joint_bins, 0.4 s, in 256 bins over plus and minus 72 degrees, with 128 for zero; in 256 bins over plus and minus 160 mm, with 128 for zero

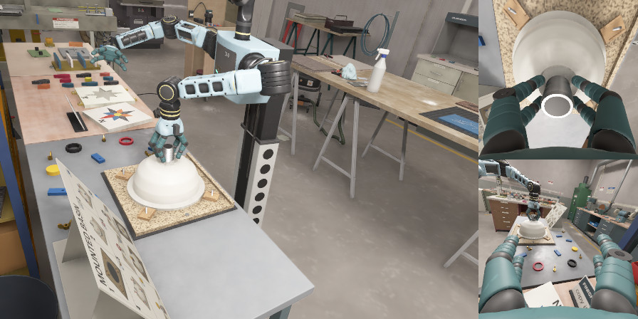R joints 104 66 -127 73 14 77 149, 529 -277 281, 17 98 -7, 97 -15 20, 112, tips 19 -66 131, 19 66 131, -19 66 131, -19 -66 131. L joints -48 114 38 113 -80 73 -127, 433 320 147, 2 0 -100, -97 -26 -2, 38, tips 18 27 131, 19 -27 131, -19 -27 131, -19 27 130. Torso joints 773. Base. Camera 701 1255 712, -43 -75 -50, -90 43 13

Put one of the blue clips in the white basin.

129 132 131 137 121 120 109 211 128 138 128 128 118 128 128 118 128 128 138 128 135 126 130 129 132 134 130 86 128 128 128 128 128 128 128 128 128 128 128 128 128 128 128 128
